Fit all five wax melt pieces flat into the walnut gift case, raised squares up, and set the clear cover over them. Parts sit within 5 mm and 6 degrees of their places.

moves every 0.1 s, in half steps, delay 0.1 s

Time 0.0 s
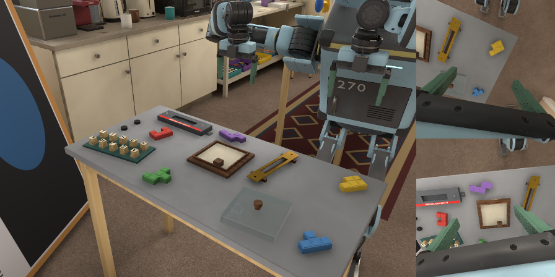C529 R524595526500600500587499450110e511567598 L596586457501600499586499450110e667543430

hold
R500490500 L500494500e495512496
R497462495492500504500e500484500 L500478500e488524492
R496436492489500507500e501472498 L502462501e481522494
R497440497e497468497 L502456501e482514498
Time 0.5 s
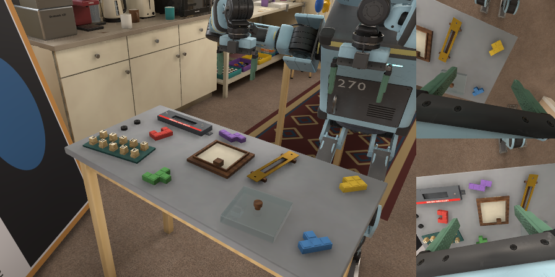C529 R524587526498600495587500450110e511564597 L596581458500600499586499450110e665546430

R501472503503500499500e497474495 L500466500e484506499
R504506506511500493500e497482497 L499480497e487506500
R503516505e498492499 L499496497e492510499
Le496510499
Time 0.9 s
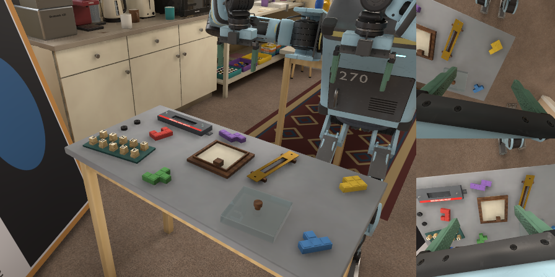C529 R524585526500600499587499450110e511560597 L596576457500600499587499450110e663547430

Re499502497
R500500500500500500500
R500502500
L500500500
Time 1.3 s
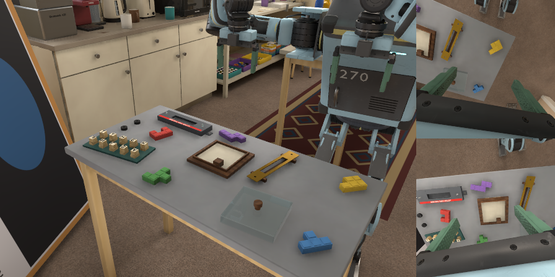C529 R524586526500600500587499450110e511560597 L596576457500600499586499450110e662549430

B501497500
B501493499
B502489499
B502486499
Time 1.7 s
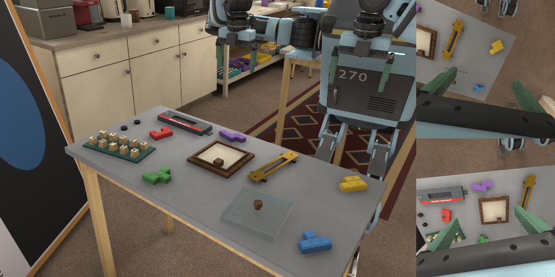C529 R522585527500600500587500450110e509560598 L594576458500600499586499450110e659549430

B503483499
B504480499
B504476498
B504473498
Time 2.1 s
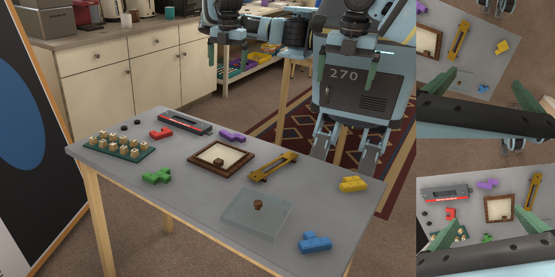C529 R514585531500600500587500450110e501560601 L585576461500600499586499449110e651549433

B505471498
B506469498
B506467497
B506464497
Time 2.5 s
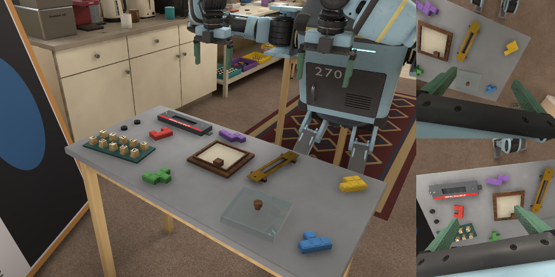C529 R501585536500600500586500449110e488560607 L572576466500600499586499449110e637549438

B506463497
B507462497
B507461497
B507461497
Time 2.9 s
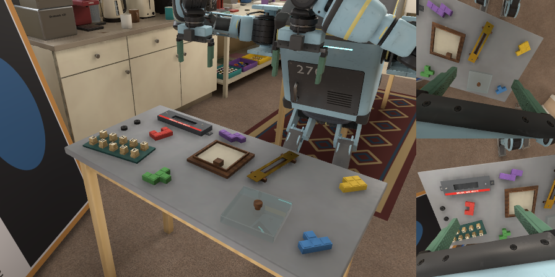C529 R485585544500600499586499448110e473560614 L556576473500600499585499448110e621549444

B507461497
B507461497
B506461497
B506462497
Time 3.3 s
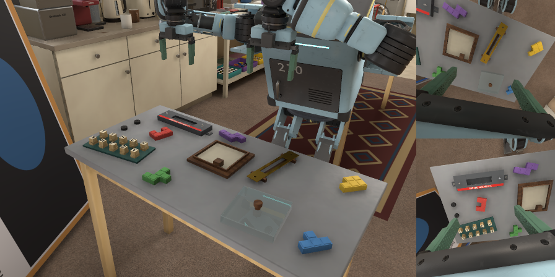C529 R469585551500600500585499448110e458560622 L539576480500600499585499447110e604549450

B506464497
B506466498
B506468498
B506470498
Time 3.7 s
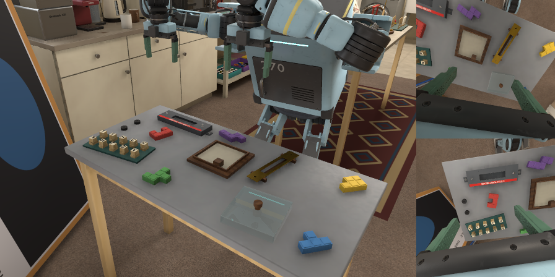C529 R454585558500600499585499447110e444560629 L524576486500600499584499447110e589549456

B505472498
B504474498
B504477498
B504481498
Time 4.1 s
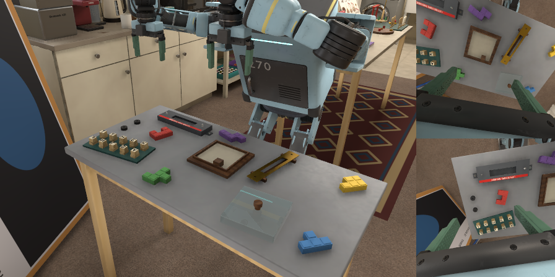C529 R445586562500600499585499447110e436560633 L514576490500600499584499446110e580549459

B503484499
B502488499
B501491499
B501495500
